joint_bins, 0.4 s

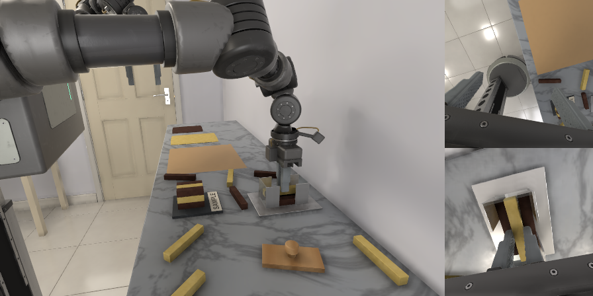R joints 95 3 -116 59 -70 17 -23, 634 -114 51, 1 -1 -100, -17 -99 0, 16. L joints 157 54 -121 140 -79 43 -140, 324 344 323, 0 0 -100, 76 -64 0, 110. Torso joints 754. Base. Camera 295 -629 352, 30 90 -30, 95 -33 -3

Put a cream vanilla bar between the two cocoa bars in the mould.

123 127 126 124 131 126 127 25 128 128 128 127 128 128 127 255 128 128 128 128
